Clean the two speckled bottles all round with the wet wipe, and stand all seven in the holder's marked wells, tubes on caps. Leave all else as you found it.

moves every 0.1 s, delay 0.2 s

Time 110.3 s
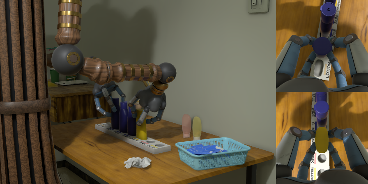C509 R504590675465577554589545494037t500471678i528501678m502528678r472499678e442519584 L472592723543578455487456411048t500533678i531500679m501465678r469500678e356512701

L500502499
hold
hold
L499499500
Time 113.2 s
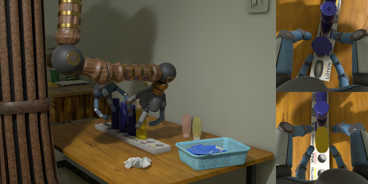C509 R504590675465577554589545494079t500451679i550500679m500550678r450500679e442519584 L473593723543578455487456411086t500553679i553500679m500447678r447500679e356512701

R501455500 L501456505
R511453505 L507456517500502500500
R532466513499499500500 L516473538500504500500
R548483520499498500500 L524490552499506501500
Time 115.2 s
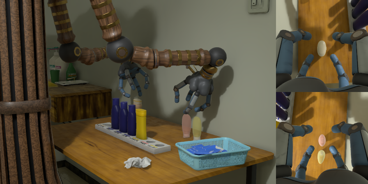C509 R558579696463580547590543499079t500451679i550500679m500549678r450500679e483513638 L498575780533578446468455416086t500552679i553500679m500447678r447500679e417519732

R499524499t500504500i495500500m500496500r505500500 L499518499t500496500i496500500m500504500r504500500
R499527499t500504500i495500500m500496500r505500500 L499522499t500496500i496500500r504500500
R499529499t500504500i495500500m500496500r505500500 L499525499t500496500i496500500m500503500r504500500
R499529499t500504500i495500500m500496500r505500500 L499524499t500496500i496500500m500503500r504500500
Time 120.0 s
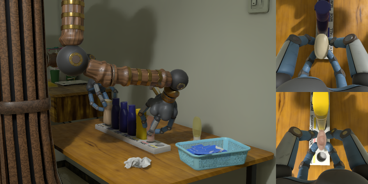C509 R515598660465579550590544493033t500472677i525501677m499526678r472501678e445520588 L461589740538577449474456414043t500532678i533499678m501469678r472501678e363515703

R499505499 L499505500i490505496m496508497r510495496
R499505499 L499504500
R499504499 L499504500
R499505499 L499505500
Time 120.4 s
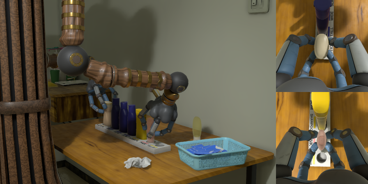C509 R515600660465579550590544493033t500472677i525501677m499526678r472501678e445520588 L460592740538577449474455414043t500532678i533499678m501469678r472501678e363515704

R499505500 L499505499
R500504500 L499504499
hold
Lt500493497i489506496m494508497
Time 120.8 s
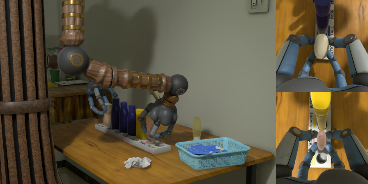C509 R515603660465579550590544493033t500472677i525501677m500525678r473501677e446520589 L460594740538577449475455414043t500532678i533499678m501469678r472500678e363515704

hold
R499501500
R499499500i493499496m498495497 L499499500
hold
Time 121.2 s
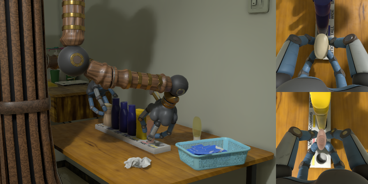C509 R515603660465579550590544493032t500472677i525501677m500525677r473500677e446520589 L460594741538577449475456414043t500532678i533499678m501469678r473500678e363515704

hold
hold
hold
hold
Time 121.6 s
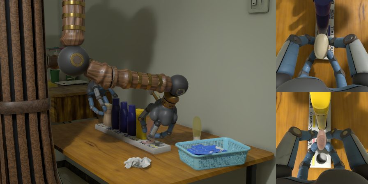C509 R515603660465580550590544493033t500472677i525502677m500525677r473500677e446520589 L460594741538577449475455414043t500532678i533499678m501469678r473500678e363515704

hold
Ri493497497m499495498r508501496
Rt500505498i495498497m499496498r506501497 Lt500495497i491504496m496507497r508496496
R499500500t500502499i498499499m500498499r502500499 L499500499t500498499i497502499m498503499r503498499
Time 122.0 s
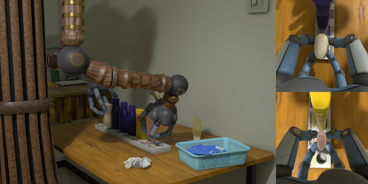C509 R515603660465580550590544493033t500472677i524502677m500525677r473500677e446520589 L460594741538577449475456414043t500532678i533499678m501469678r473500678e363515704

R499501500t500499500i501500500m500501500r499500500 L500501499t500501500i501500500m500499500r499500500
Ri501500500m500501500r499500500 Lt500501500i501500500
Rt500498500i502500500m499502500r498500500 L499501499t500502500i502500500m499498500r498500500
Rt500498500i502500500m499503500r497500500 Lt500502500i502501500m499497500r497500500
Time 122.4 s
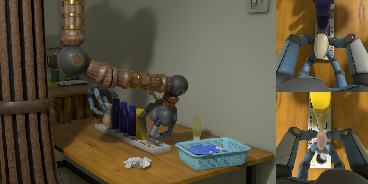C509 R515603660465580550590544493035t500471678i526502677m500526677r472500677e446520589 L460594741538577449475456414045t500533678i534499678m502468678r472501678e363515704

Rt500495500i506500500m499507500r494500500 Lt500506500i505501500m499494500r493499500
Rt500487500i515499501m500514501r488500501 Lt500511500i511501500m499487500r484499500
Rt500483501i520499502m500519502r483500502 Lt500516500i516501500m499484500r480499500
Rt500485501i518499502m500517502r484500502 Lt500516501i516501501m499483501r480500501
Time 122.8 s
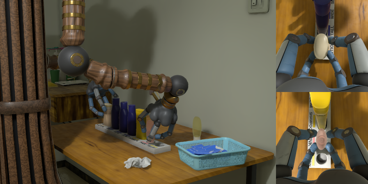C509 R515603660465579550590544493043t500467678i530502677m499530677r468500677e446520589 L460595740538577449475455414053t500537678i538499678m501464678r468500678e363515704

Rt500492501r489500501
Li505500500
hold
Ri500499500
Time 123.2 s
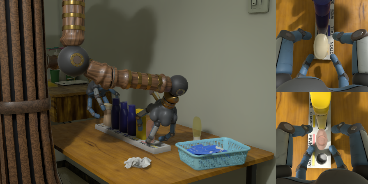C509 R515603660465580550590544493078t500451679i549501679m500548679r452500679e446520589 L460595740538577449475455414088t500554679i554500679m500447679r447500679e363515704

Ri500499500
R500500499
R500499499 L500499500
R499489500 L500491500
R499477500 L499480500
R499462499 L496468505501498498500
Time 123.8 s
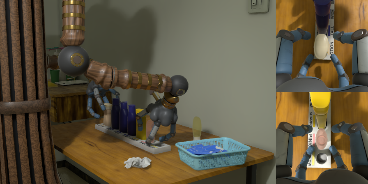C509 R515603660465579550590544493079t500450679i550500679m500549679r450500679e446520589 L460594740538577449475455414090t500555679i555500679m500446679r446500679e363515704

R501450500 L494459512503496496500
R516453507500501500500 L490463523505493493500
R534465514500502500500 L487473533506491490500
R547480520501503501500 L488487532505491490500
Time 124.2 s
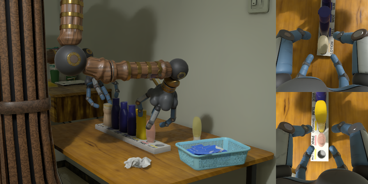C509 R516585660466580549590543493079t500450679i550500679m500549679r450500679e444519587 L459579745543577453477460411090t500555679i555500679m500446679r446500679e360514702

R553492523500503501500 L491498525504493493500
R555498524500503500500 L494502514503496496500
R556500524500504499500
R555501522499504499500
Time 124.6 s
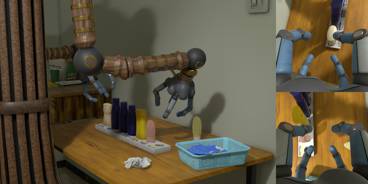C509 R537578669467579552589544489079t500450679i550500679m500549679r450500679e457521605 L455575757557574465483469407090t500555679i555500679m500446679r446500679e357512697

R552502521499503498500
R544503517499503498500e537485536
R532503512
R518501508
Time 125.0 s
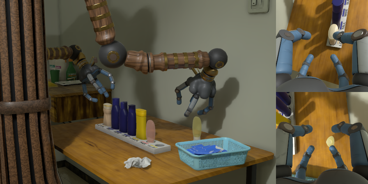C509 R561579679470579553589544485079t500450679i550500679m500549679r450500679e477517628 L455575758557574466483470406090t500555679i555500679m500446679r446500679e356511696

R506500502499501498500
hold
hold
R499505500t500502500i498500500m500498500r502500500
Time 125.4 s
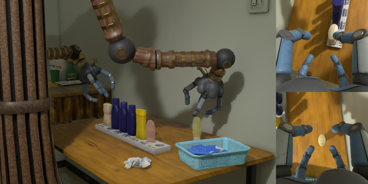C509 R568579681471580553589543483079t500450679i550500679m500549679r450500679e485513635 L455575758558574466483470406090t500555679i555500679m500446679r446500679e356511696

R500512500t500505500i495500500m500494500r506500500 L500500500
R500519499t500505500i495500500
R499524499t500505500i495500500m500494500r506500500
R499527500t500505500i495500500m500494500r506500500
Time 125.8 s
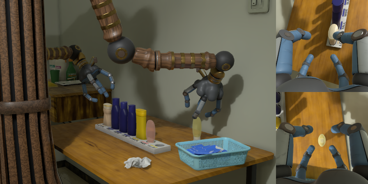C509 R568583681472580553589543483073t500453679i547500679m500546679r453500679e485513634 L455575758558574466483470406090t500555679i555500679m500446679r446500679e356511696

R500528499t500505500i495500500m500494500r506500500
R499528499t500505500i495500500m500494500r506500500
R499526499t500505500i495500500m500494500r506500500
R499520499t500505500i495500500m500494500r506500500
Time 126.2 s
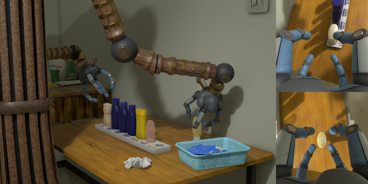C509 R568596681471580553589543483060t500460679i541500679m500539679r460500679e488512634 L455575758558574466483470406090t500555679i555500679m500446679r446500679e356511696

R499513499t500505500i495500500m500494500r506500500
R499506499t500505500i494500500m500494500r506500500
Rt500505500i494500500m500494500r506500500
Rt500505500i494500500m500494500r506500500
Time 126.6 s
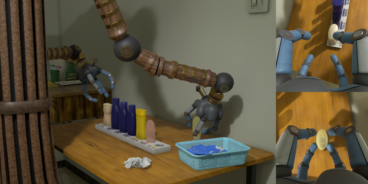C509 R568604681472580553589543483047t500466679i536500679m500533679r467500679e490511634 L455575758558574466483470406090t500555679i555500679m500446679r446500679e356511696

Rt500505500i494500500m500494500r506500500
Rt500501500i494500500m500499499r502500499
Rt500503498i496500498m500495497r505500497
Rt500506497i492500496m500490495r510500495
Rt500508496i490500494m500487494r512500494
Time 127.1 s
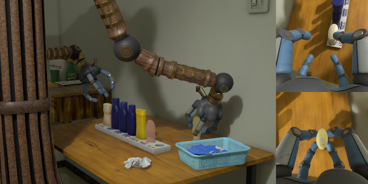C509 R568604681472580553589542483039t500470680i530500680m500529680r471500680e490511634 L455575758558574466483470406090t500555679i555500679m500446679r446500679e356511696

Rt500506498i492500496m500490496r510500496
Rt500505498
Ri494500497
hold
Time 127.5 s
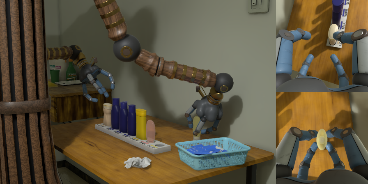C509 R568604681472580553589542483035t500472678i528500678m500527679r473500679e490511634 L455575758558574466483470406090t500555679i555500679m500446679r446500679e356511696

hold
R500498499
R500490499
R498481498
R487477490
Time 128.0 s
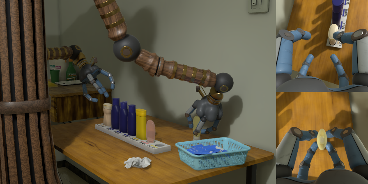C509 R568604681472580553589542483034t500472678i528499678m500526679r474499679e490511634 L455575758558574466483470406090t500555679i555500679m500446679r446500679e356511696

R475478481500498501500t500505498i492501497m500491496r509501496
R465486472501497501500t500506497i491501496m499490495r510501495
R459495467501497501500m499489495r511501495
R456500464501497501500
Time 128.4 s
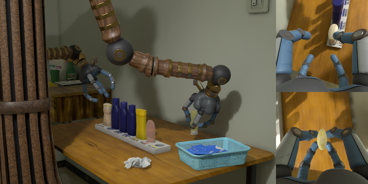C509 R563595677472580552589542484033t500472678i528499678m500526678r474499678e481515630 L455575758558574466483469406090t500555679i555500679m500446679r446500679e356511696

R456500464501497501500m500489495
R456501463501497501500
R456501464501497501500
R460501468501497501500
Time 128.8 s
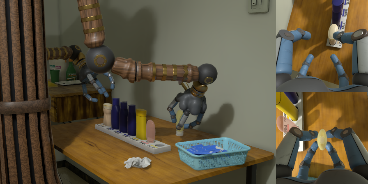C509 R544593662470580551590542487032t500473678i527500677m500525678r475499678e464521613 L455575758558574466483470406090t500555679i555500679m500446679r446500679e356511696

R467502474501497501500e476497466
R478506482e485497478
R487509489
R494506496
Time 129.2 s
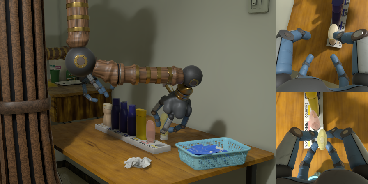C509 R527594649468580550590542491032t500474677i527500677m500525678r475499678e449521595 L455575758558574466483470406090t500555679i555500679m500446679r446500679e356511696

hold
hold
Ri491500496m499490495r509502495
R499500499
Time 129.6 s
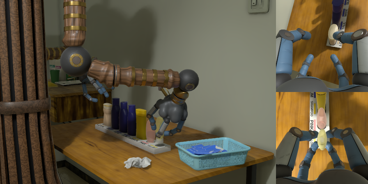C509 R524597646467580551590543492032t500474677i527500677m500525678r475499678e447521592 L455575758558574466483470406090t500555679i555500679m500446679r446500679e357511696

R499502498499499499500
R499504498499500498500
R499504499
R499504500
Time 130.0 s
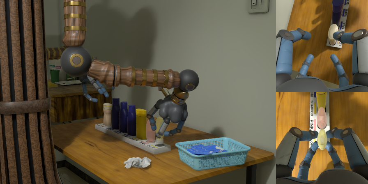C509 R524597646467580550590542492032t500474677i527500677m500525678r475499678e447521592 L455575758558574466483470406090t500555679i555500679m500446679r446500679e357511696

R499505500
R499505500
R500505500
R499506499
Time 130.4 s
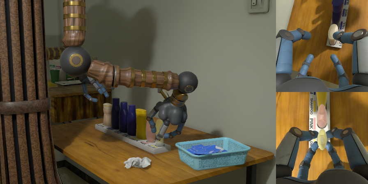C509 R524600646468581550591542492031t500474677i527500677m500525678r475499678e447520592 L455575758558574466483470406090t500555679i555500679m500446679r446500679e357511696

R499505499
R499505499i491499496r509503496
R499505499
R499503500
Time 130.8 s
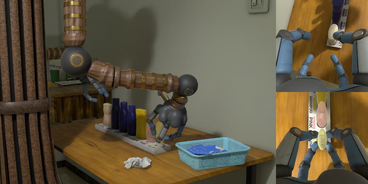C509 R524602646468580550591542492031t500474677i527500677m500525678r475499677e447521593 L455575758558574466483470406090t500555679i555500679m500446679r446500679e357511696

hold
hold
R499501499i492500497m498491496r508503497
Rt500502499i496500498m499496498r504501498
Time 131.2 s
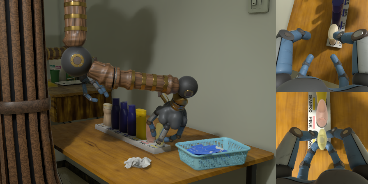C509 R524603646468580550591541492031t500474677i527499677m501524678r476500678e448521593 L455575758558574466483470406090t500555679i555500679m500446679r446500679e357511696

Rt500499500i501500500m500501500r499500500
Rt500499500
Rt500498500i502500500m500502500r498500500
Rt500498500i502500500m499502500r497501500
R499500500t500497500i503500500m499504500r496501500
Rt500489500i511500500m499513500r488501500
Rt500481500i519500500m500518501r483500501
